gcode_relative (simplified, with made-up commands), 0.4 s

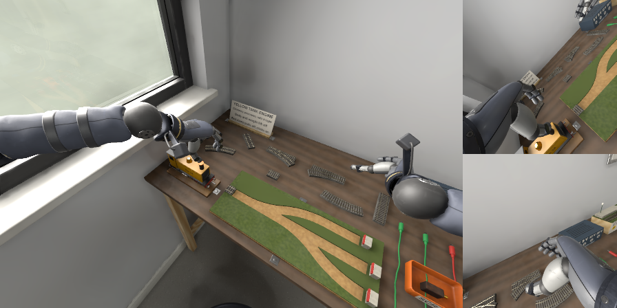R 496 -400 190, 74 20 -64, 26 -97 0, 76, tips 15 1 125, 21 92 125, 4 93 126, -12 93 121, -27 94 107. L 532 70 202, 13 -11 -99, -64 75 -17, 50, tips 15 -14 124, 24 -79 125, 6 -79 125, -10 -40 65, -21 -39 59. Base. Camera 131 -1 609, 70 0 -72, 0 -100 0

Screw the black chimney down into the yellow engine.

T1 G91 G1 X0.0 Y0.0 Z0.0 A0.0 B0.0 C0.0 S76.5
T2 G91 G1 X-9.4 Y-13.4 Z11.8 A-8.2 B-5.4 C19.7 S49.9
